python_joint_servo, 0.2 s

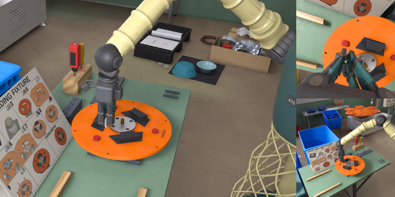R joints 132 12 19 81 -27 -56 61, 873 -187 169, 0 0 -100, -65 -76 0, 8. Torso joints 578. Base. Camera 1308 813 911, -44 -74 -51, -88 46 9
arm.servo_j([2.298, 0.205, 0.335, 1.420, -0.468, -0.981, 1.056])
arm.gripper.move(0.008)
torso.move(0.578)
base.move(0.000, 0.000, 0.000)

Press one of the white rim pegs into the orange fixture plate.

arm.servo_j([2.256, 0.144, 0.369, 1.362, -0.448, -0.988, 1.092])
arm.gripper.move(0.000)
torso.move(0.580)
